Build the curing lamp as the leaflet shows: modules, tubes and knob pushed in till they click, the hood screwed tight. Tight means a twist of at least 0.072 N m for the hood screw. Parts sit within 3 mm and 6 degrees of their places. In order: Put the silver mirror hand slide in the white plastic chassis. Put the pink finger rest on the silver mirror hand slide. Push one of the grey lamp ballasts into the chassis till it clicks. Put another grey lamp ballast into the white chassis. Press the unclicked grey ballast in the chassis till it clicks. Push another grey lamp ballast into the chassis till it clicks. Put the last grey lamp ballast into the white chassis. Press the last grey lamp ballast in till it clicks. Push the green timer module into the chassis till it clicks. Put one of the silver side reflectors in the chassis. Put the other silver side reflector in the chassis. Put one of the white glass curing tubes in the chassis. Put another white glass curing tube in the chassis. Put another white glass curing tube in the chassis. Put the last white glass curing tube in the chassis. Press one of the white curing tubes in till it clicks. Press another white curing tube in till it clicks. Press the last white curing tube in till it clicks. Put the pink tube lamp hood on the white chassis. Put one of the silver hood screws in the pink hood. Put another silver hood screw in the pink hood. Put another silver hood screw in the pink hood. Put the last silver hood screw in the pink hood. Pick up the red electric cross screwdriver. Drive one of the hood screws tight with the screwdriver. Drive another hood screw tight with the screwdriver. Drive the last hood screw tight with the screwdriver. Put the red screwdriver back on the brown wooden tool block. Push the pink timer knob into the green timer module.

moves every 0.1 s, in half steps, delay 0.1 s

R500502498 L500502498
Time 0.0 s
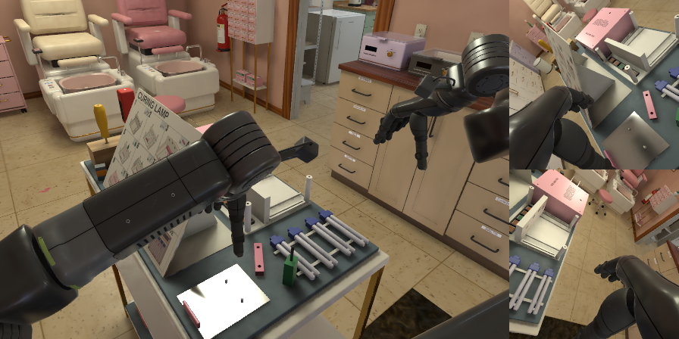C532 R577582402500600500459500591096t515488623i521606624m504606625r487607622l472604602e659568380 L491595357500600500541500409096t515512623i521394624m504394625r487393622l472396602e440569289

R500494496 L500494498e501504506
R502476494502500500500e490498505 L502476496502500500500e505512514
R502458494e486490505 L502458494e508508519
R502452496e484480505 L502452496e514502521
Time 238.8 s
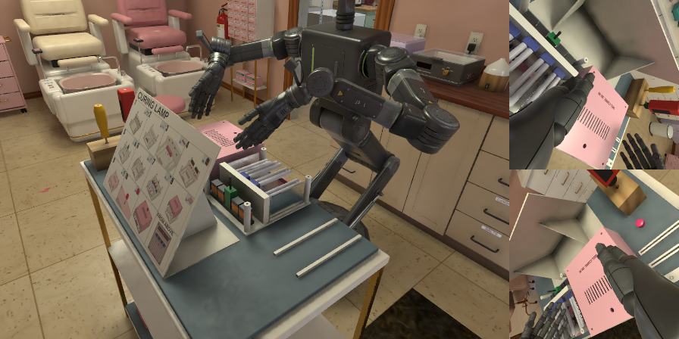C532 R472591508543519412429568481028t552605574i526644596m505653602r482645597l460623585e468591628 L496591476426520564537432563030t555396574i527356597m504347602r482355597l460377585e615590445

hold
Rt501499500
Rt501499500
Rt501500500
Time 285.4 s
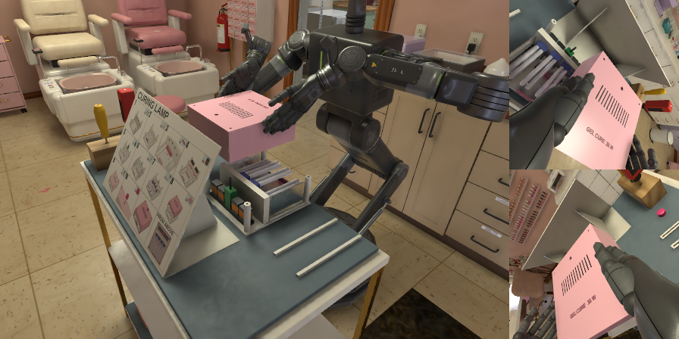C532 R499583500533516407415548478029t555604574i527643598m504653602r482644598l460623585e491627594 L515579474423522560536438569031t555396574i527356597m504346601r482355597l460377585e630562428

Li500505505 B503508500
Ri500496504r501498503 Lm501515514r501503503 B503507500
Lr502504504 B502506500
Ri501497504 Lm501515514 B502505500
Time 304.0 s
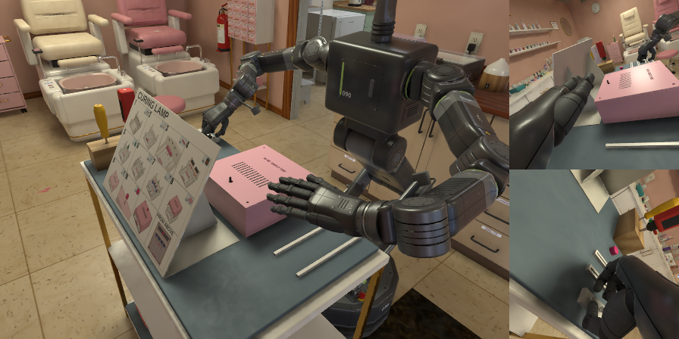C532 R466640528477595521421495439006t517532606i518562608m506543575r490540566l479540559e502594612 L533609378481585549580542457030t555396574i527356597m504346602r483357601l460378585e617585392

Rt500504500i500496500
Ri500495500
Ri500495500
R502496500t500502500i501495500
Ri501495500
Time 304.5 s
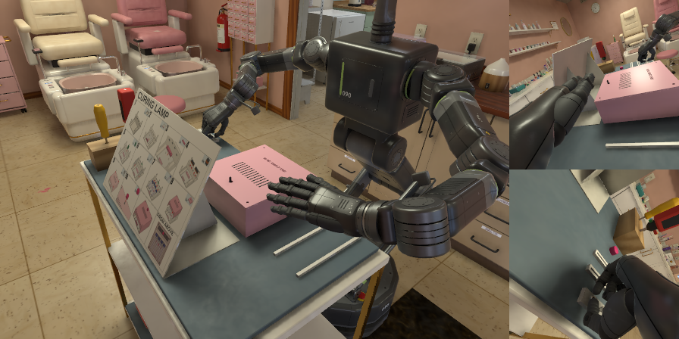C532 R466640528477595521421495439000t518536606i518557608m506543575r490540566l479540559e502594612 L533609378481585549580542457030t555396574i527356597m504346602r483357601l460378585e617585392

Rt500502501i501495500
Rt500499499i500499499m500500499
Rt500502497i500497497m500500497r500500497l500500498
Rt501502497
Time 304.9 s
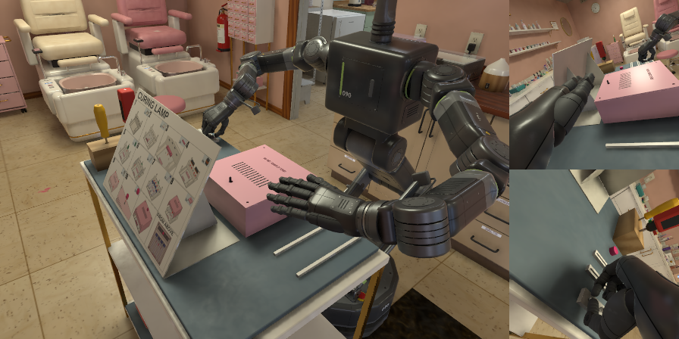C532 R466640528477595521421495439000t517535606i519554608m506544573r490540566l479540559e502595612 L533609378481585549580542457030t555396574i527356597m504346602r483357600l460378585e617585392

Rt501504498i501496498m500500497r500500497l500500497
Rm500500497r500500497
R502498502m500500497r500500497l501501498
Ri500497499m500500497r500500497l501501498
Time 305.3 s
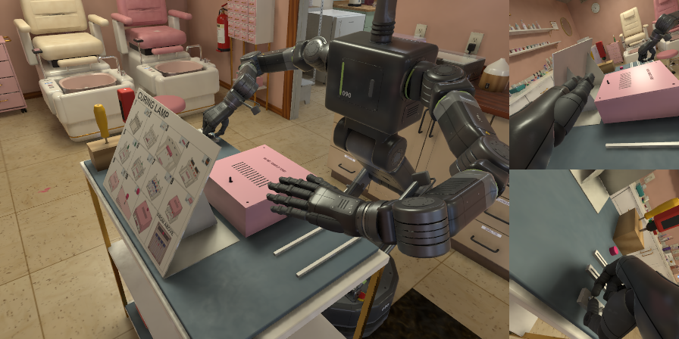C532 R466640528477595521421495439000t518535606i519554608m506544570r490540562l479540556e502595612 L533609378481585549580542457030t555396574i527356597m504346602r483357600l460378585e617585392

hold
R502494500m500500497r500501497l500500498
R502486502
R502470496
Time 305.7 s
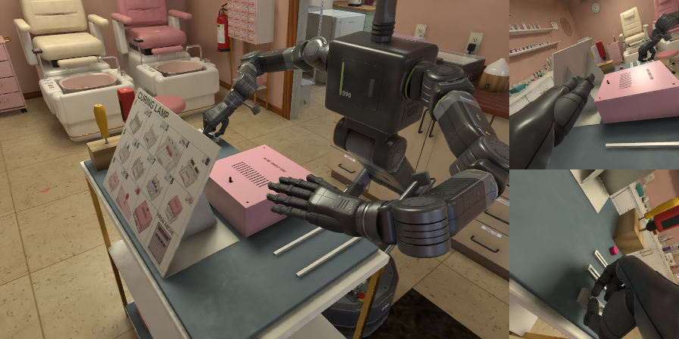C532 R466639528477595521421495439000t518536606i519554608m506544566r490541559l479541554e502594612 L533609378481585549580542457030t555396574i527356597m504346602r483357600l460378585e617585392

R506450482i501496498m500501498r499501499l500501499
R513438461
R520438435
R523442416e451544387
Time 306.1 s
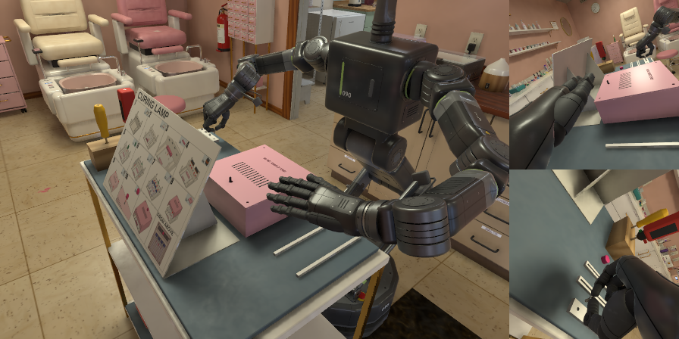C532 R468628520477595521421495439000t518536606i519554608m506545564r490542558l478542552e497599603 L533608378481585549580542457030t555396574i527356597m504346602r483357600l460378585e617585392

R526444408e451534371
R528444408e457520368
R528446406e465506367 L502496502
R528450404e468478375
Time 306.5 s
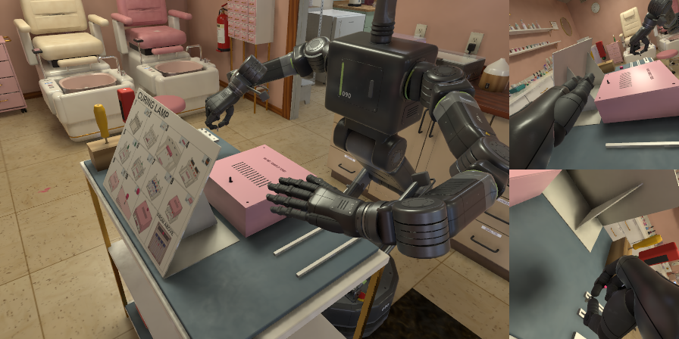C532 R473617501478595521421495439000t518536606i519554608m506545564r490542558l478542552e488604576 L533609378481585549580542457030t555396574i527356597m504346602r483357600l460378585e617586392

R531460400e470452385
R531474398e475438395
R529486396e484434402
R529492396e494432405
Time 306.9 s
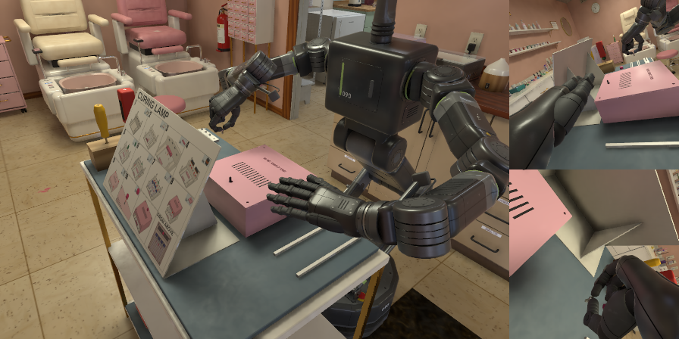C532 R478612482477595522421495439000t518536606i519554608m506545564r490542558l478542552e484596559 L533609378481585549580542457030t555396574i527356597m504346602r483357600l460378585e617586392

R529496398e502434408
R529498396e514452403
R529498396e527476400
R531498394498500500500e536486401
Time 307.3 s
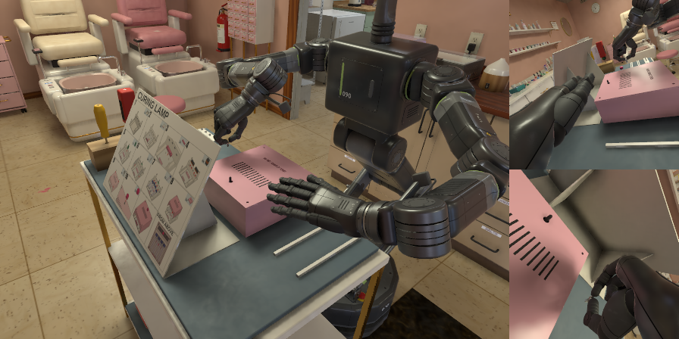C532 R484611460477595522421495439000t518536606i519554608m506545564r490542558l478542552e484583539 L533609378481585549580542457030t555396574i527356597m504346602r483357600l460378585e617586392

R531498396e540472405
R529498398e546466408
R529498398e554476410
R529498396e564478411
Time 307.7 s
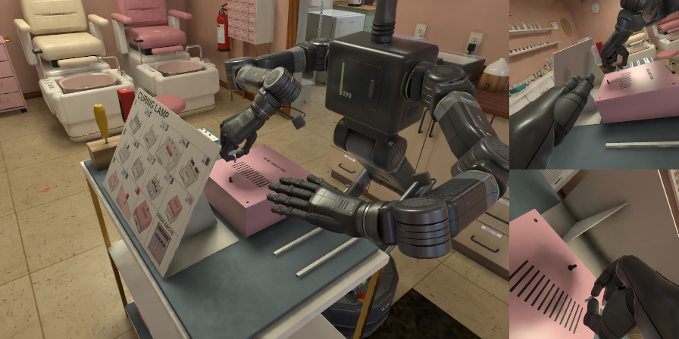C532 R490611438477595523421495439000t518536606i519554608m506545564r490542558l478542552e492577519 L533609378481585549580542457030t555396574i527356597m504346602r483357600l460378585e617585392

R531498396e572462412
R529498396e584456413
R526498402e593472420 Lr500498497
R523502420
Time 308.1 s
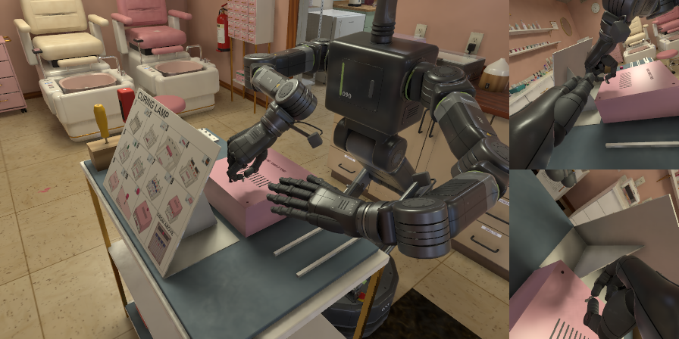C532 R497611413477595523421495440000t518536606i519554608m506545564r490542558l478542552e512569496 L533608378481585549580542457030t555396574i527356597m504346602r483357600l460378585e617585392

R516516449
R508524477
R501516494
Lr499497497
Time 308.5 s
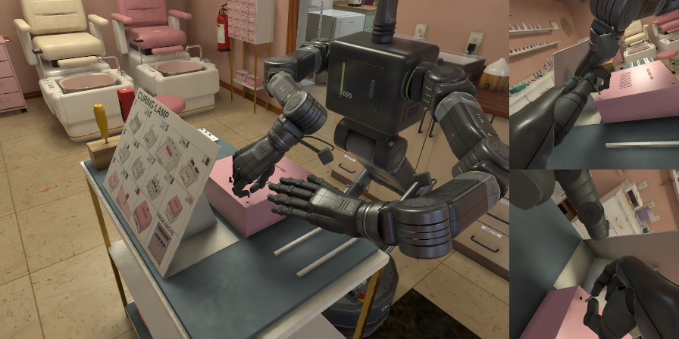C532 R499614406477595522421495439000t518536606i519554608m506545564r490542558l478542552e521570490 L533609378481585549580542457030t555396574i527356597m504346602r483358601l460378585e617585392

hold
Lr499497496
Lr500498497
Lr500500499
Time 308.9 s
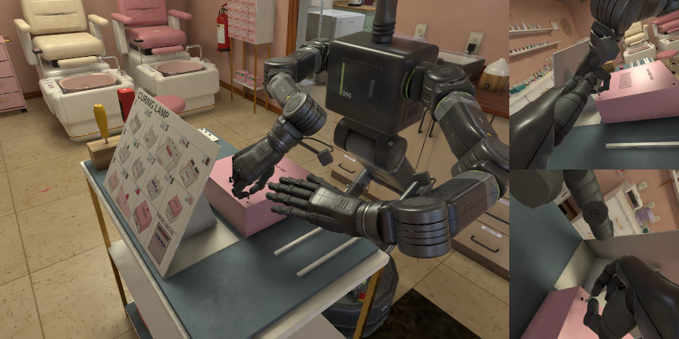C532 R499615405477595522421495439000t518536606i519554608m506545564r490542558l478542552e521571490 L533608378481585549580542457030t555396574i527356597m504346602r482355597l460378585e617585392

Lr500501501
hold
R499498506
hold
hold
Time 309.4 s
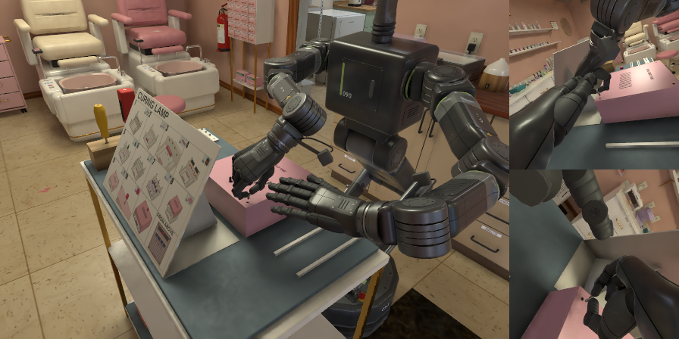C532 R499615406477595522421495439000t518536606i519554608m506545564r490542558l478542552e521571490 L533609378481585549580542457030t555396574i527356597m504346602r482355598l460378585e617585392

hold
R500500502486500501500
R498504502476500502500t500504499i501495497
R498504504480500502500
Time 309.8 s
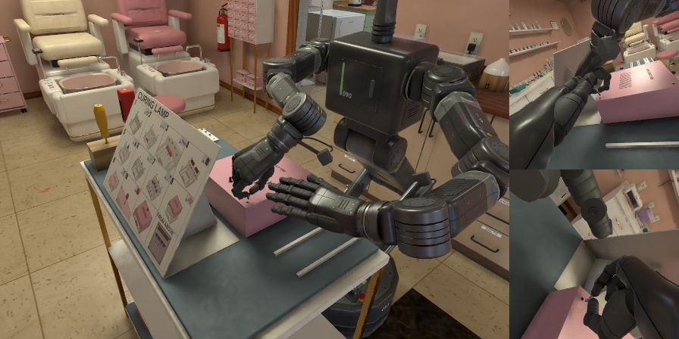C532 R499615405477596518421493439000t518536606i519554608m506545564r490542558l478542552e519571491 L533609378481585549580543457030t555396574i527356597m504346602r482355598l460378585e617585392

hold
R502502502
R502506502
hold
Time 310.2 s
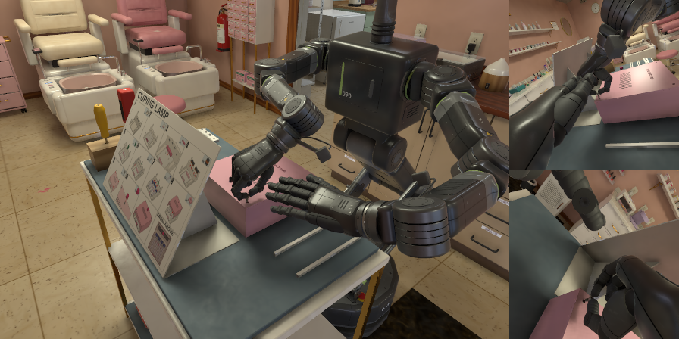C532 R498616405476597510421486440000t518535607i519554608m506545564r490542558l478542552e514573494 L533608378481585549580542457030t555396574i527356597m504346602r482355598l460378585e617585392

R500502502
hold
R500504504
R500506504
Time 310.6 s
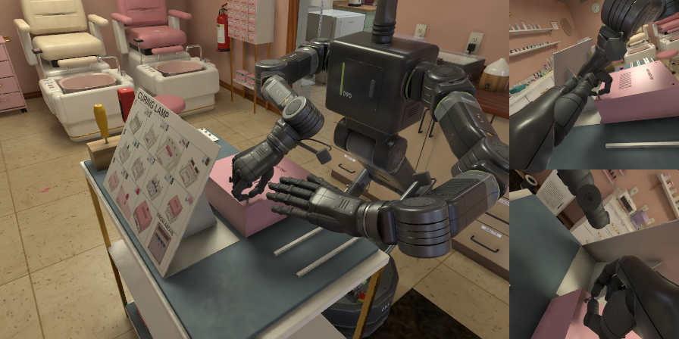C532 R498617405476597510421486440000t517535607i519554608m506545564r490542558l478542552e515573494 L533608378481585549580542457030t555396574i527356597m504346602r482355598l460378585e617585392

R498508504
hold
Rt501505498i500497499
hold
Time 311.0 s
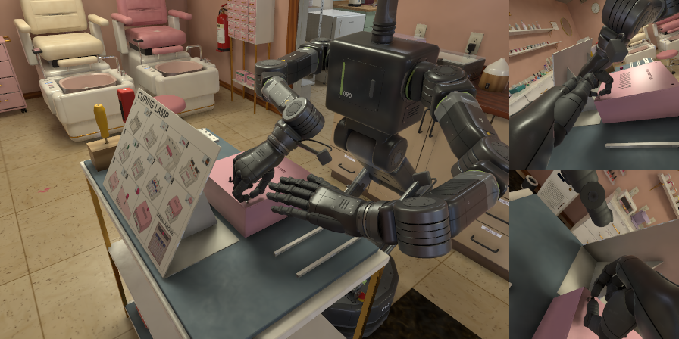C532 R499617405476597510421487440000t517534607i520553607m506545564r490542558l478542552e515574494 L533608378481585549580542457030t555396574i527356597m504346602r482355598l460378585e617585392

R496504502
hold
R496504504
hold
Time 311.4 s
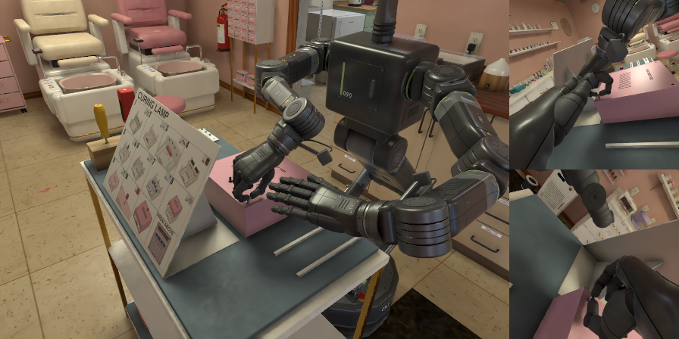C532 R499617405476597510421487440000t517534607i519553607m506545564r490542558l478542552e515574494 L533608378481585549580542457030t555396574i527356597m504346602r482355598l460378585e617585392

hold
R496498504
R496490504
R498486504
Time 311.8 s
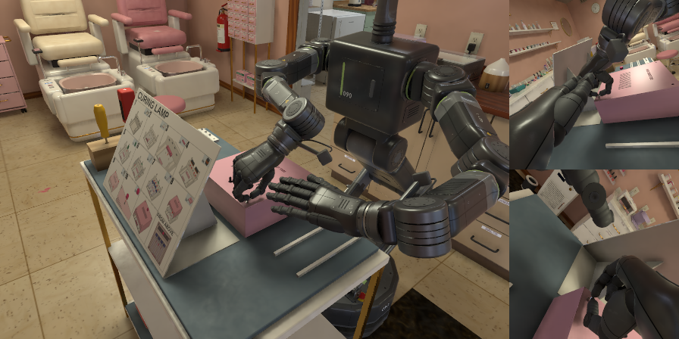C532 R499617405476597510421487440000t517534607i519553607m506545564r490542558l478542552e515574494 L533609378481585549580542457030t555396574i527356597m504346602r482355598l460378585e617585392

R500482504
hold
hold
hold
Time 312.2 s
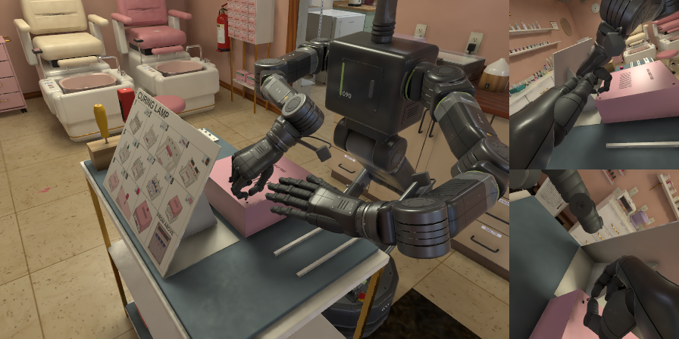C532 R498615405476597510421487440000t518535607i519553608m506545564r490542558l478542552e515572494 L533608378481585549580542457030t555396574i527356597m504346602r482355598l460378585e617585392

hold
R496502502506500472500e511492493
R494506501512500449500e523482484
R494504501508500458500
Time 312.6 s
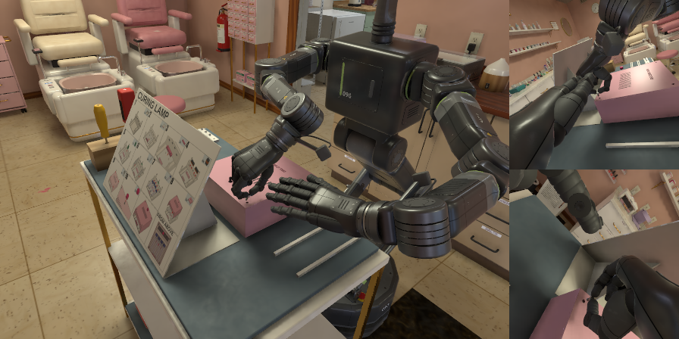C532 R498615405482598512420493440000t518535607i519553608m506545564r490542558l478542552e515572494 L533609378481585549580542457030t555396574i527356597m504346602r482355598l460378585e617586392

R500500502502500482500
R502502504t501506497i500498499
R502504504
R500504504
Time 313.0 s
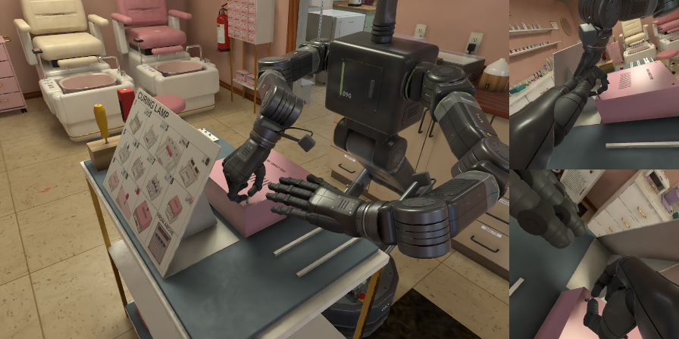C532 R498617405501599516421510440000t518535607i519554608m506545564r490542558l478542552e517570492 L533609378481585549580542457030t555396574i527356597m504346602r482355598l460378585e617585392

R500502504
R500500504
R500500502
R502500502
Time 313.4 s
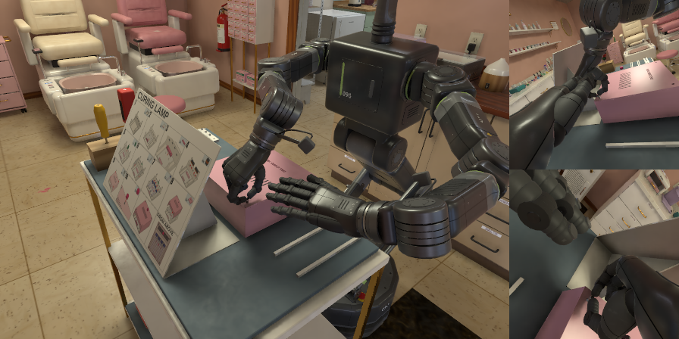C532 R498618405501599516421510440000t518536606i519555609m506545564r490542558l478542552e517571492 L533609378481585549580542457030t555396574i527356597m504346602r482355598l460378585e617585392

hold
hold
R501498506
hold
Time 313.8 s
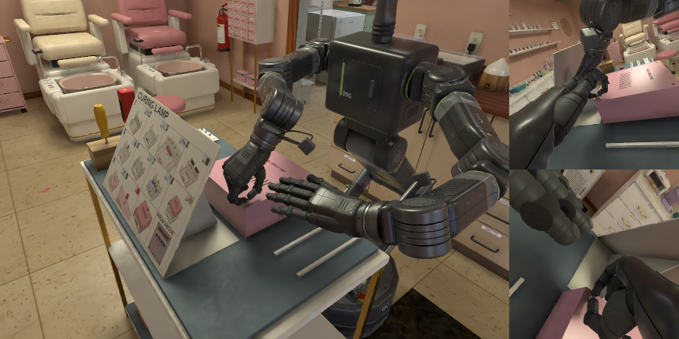C532 R498618405501599516421510440000t518536606i519555609m506545564r490542558l478542552e517571492 L533609378481585549580542457030t555396574i527356597m504346602r482355598l460378585e617585392

R499498506
hold
R500498504
R500498502t500502499i501496498
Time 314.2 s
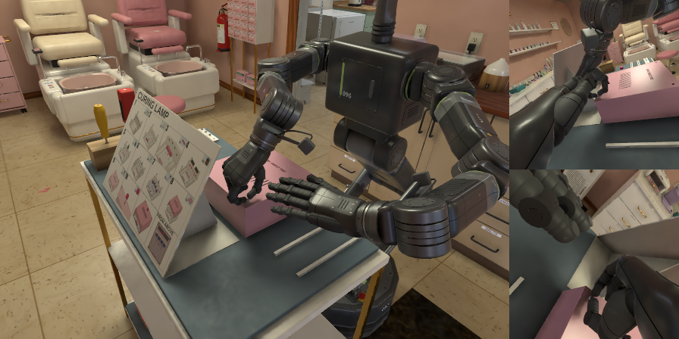C532 R498618405501599516421510440000t518539605i519553607m506545564r490542558l478542552e517571492 L533609378481585549580542457030t555396574i527356597m504346602r482355598l460378585e617585392

hold
R502500502
hold
Rt500502500
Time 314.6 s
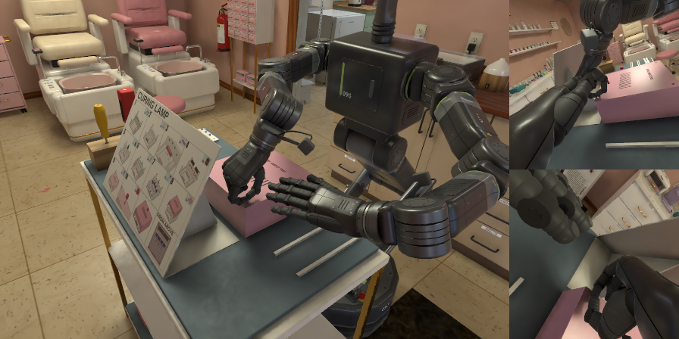C532 R498618405501599516421510440000t518539605i520551607m506545564r490542558l478542552e517571492 L533609378481585549580542457030t555396574i527356597m504346602r482355598l460378585e617585392

hold
Rt500501500i500499499m500500502r500500501l501499501
Rt499497501i499505501m500499505r500500502l501498503
Rt499493503i498510501m500498507r500499506l501498506
Rt499492503i498510501m500500503r500500505l500500504
Rt500495500i499506500m500500502r500500504l500500503
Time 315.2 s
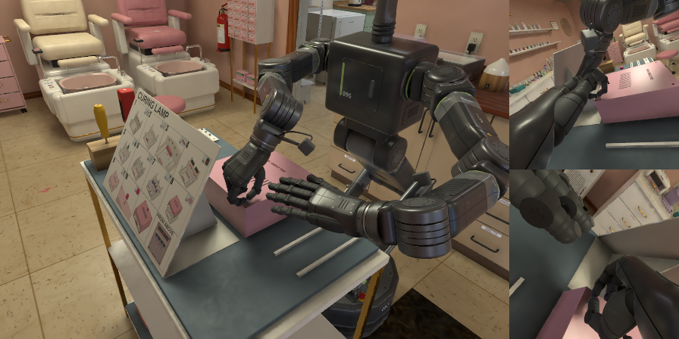C532 R498618405501599516421510440000t518537606i519556608m506543569r490541561l479540556e517571492 L533609378481585549580542457030t555396574i527356597m504346602r482355598l460378585e617585392

Rt500497500m500500502r500500502l500500502
Rm500500502
Rm500500502r500499501
Rm500500502r500499501
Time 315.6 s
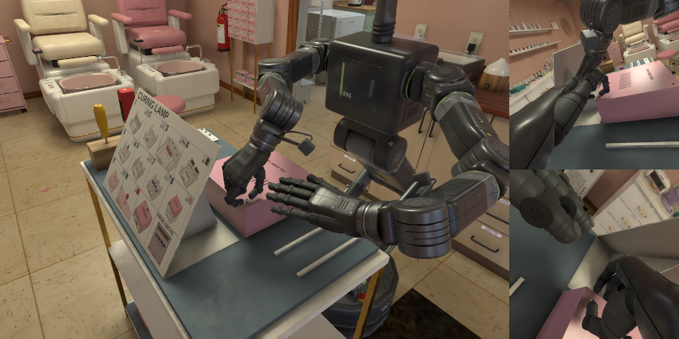C532 R498618405501599516421510440006t517532607i518562608m507543572r490540565l478540559e517571492 L533609378481585549580542457030t555396574i527356597m504346602r482355598l460378585e617585392

Rm500500502
R502494504
R502488504
R499472510
R494454522
R486456551500500502500e446468542
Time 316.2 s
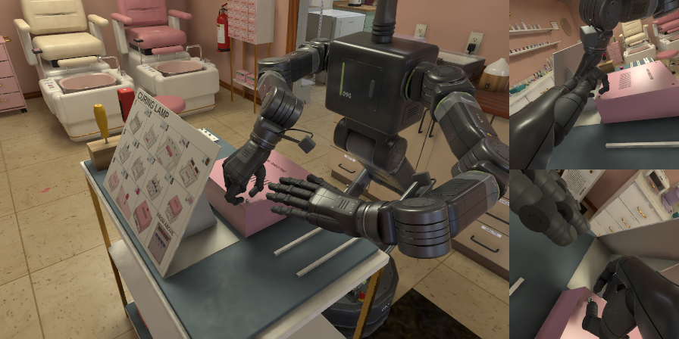C532 R498616405501599516421510440006t517531607i518562608m507543574r490540566l478540559e517570493 L533609378481585549580542457030t555396574i527356597m504346602r482355598l460378585e617586392

R479478585502500504500e418476569
R471496606501500506500e411490585
R470500612502500504500
R471498610504500504500
